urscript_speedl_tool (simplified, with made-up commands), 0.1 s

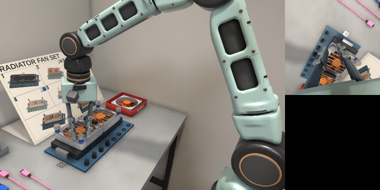R -162 400 546, 0 100 0, -94 0 -34, 29. Base. Camera 505, 4 42 91, 100 -9 0

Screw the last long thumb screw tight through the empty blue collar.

speedl(in_tool([0.000, 0.000, 0.000, 0.00, 0.00, -2.15]), a=5)
rq_move(201)
set_base([0.000, 0.000, 0.00])
